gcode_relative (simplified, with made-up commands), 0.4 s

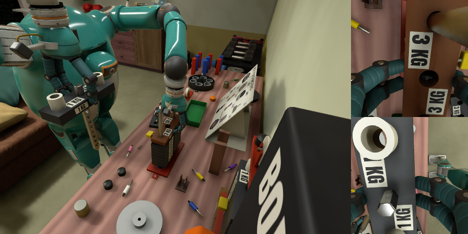R 319 -295 395, 0 -2 -100, -100 0 0, 50, tips 0 -55 145, 12 12 145, -12 12 145. L 483 -62 170, 0 0 -100, -100 1 0, 49, tips 0 55 145, 12 -12 145, -12 -12 145. Base. Camera 675 -569 623, -28 75 -60, 93 37 4

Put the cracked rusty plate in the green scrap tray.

T1 G91 G1 X0.0 Y0.0 Z0.0 A0.0 B0.0 C0.0 S34.8
T2 G91 G1 X-0.7 Y0.9 Z6.8 A-0.6 B-0.3 C0.0 S34.5
